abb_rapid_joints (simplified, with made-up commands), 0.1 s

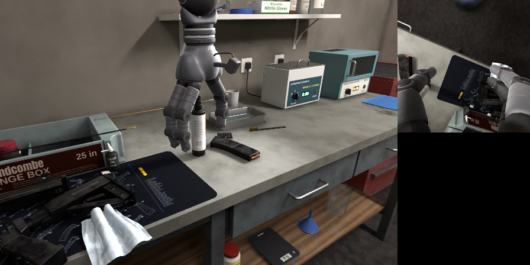R joints 115 20 -120 91 -69 23 75, 833 -73 203, -1 0 -100, 9 100 0, 119, tips 0 -73 177, 15 68 178, -15 68 178. Torso joints 779. Camera 539 365 419, 52 -76 -39, -83 -56 -1
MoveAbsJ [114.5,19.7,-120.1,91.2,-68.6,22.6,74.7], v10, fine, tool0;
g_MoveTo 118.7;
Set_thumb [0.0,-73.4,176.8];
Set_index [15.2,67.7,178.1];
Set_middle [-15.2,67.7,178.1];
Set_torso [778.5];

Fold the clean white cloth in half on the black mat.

MoveAbsJ [111.9,16.6,-119.5,87.1,-68.0,21.7,76.5], v300, fine, tool0;
g_MoveTo 102.0;
Set_thumb [0.0,-66.4,176.8];
Set_index [15.2,55.7,178.1];
Set_middle [-15.2,55.7,178.1];
